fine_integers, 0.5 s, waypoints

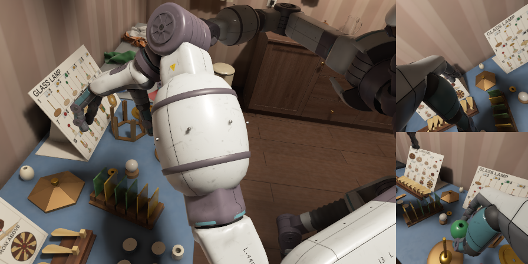R 687 -227 997, -11 41 -91, 96 29 2, 27, tips 22 25 153, 22 89 154, 9 55 79. L 769 127 1112, 0 0 -100, -100 0 0, 119, tips 22 14 152, 30 -130 154, 6 -130 154. Base. Camera 618 588 1481, -4 -79 -61, -99 -6 14
68680,-22691,99712,-16455,-22371,-3904,2715,2169,2471,15282,2224,8946,15442,861,5506,7888,76858,12665,111169,22204,-22204,8,11900,2155,1357,15193,2990,-12963,15358,581,-13017,15446,0,0,0

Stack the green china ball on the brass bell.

67250,-23567,98563,-16618,-22182,-3891,1209,2463,5132,14617,2618,6286,14733,861,5509,7879,76932,12674,111227,22215,-22210,-3,11900,2155,1357,15193,2991,-12963,15358,581,-13017,15446,0,-10,2
